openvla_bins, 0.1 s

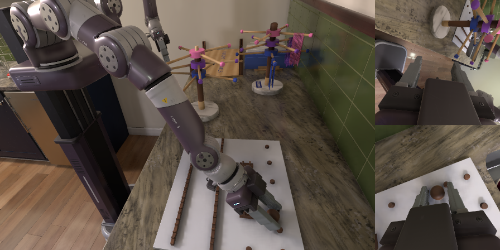R 202 212 498, 73 67 14, -39 57 -73, 42. L -103 -329 1029, 35 91 -24, -6 -23 -97, 66. Base. Camera 508, -11 -82 -57

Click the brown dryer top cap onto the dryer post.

128 128 128 128 128 128 48 128 128 128 128 128 128 179 128 128 128
